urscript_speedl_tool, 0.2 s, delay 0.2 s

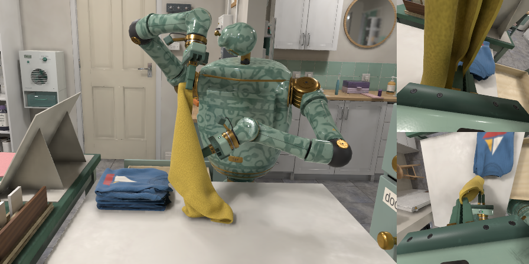R -24 143 1050, -12 93 -34, -26 31 92, 3. L -2 384 1070, -88 46 -14, -14 3 99, 3. Base. Camera 1346, 1 26 96, 100 -3 0

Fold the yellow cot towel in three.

speedl(in_tool([-0.005, -0.021, -0.022, 0.00, 0.00, 0.00]), a=5) # right
rq_move(255) # right
speedl(in_tool([0.005, -0.053, -0.094, 0.02, -0.12, 0.09]), a=5) # left
rq_move(255) # left
set_base([0.000, 0.000, 0.00])
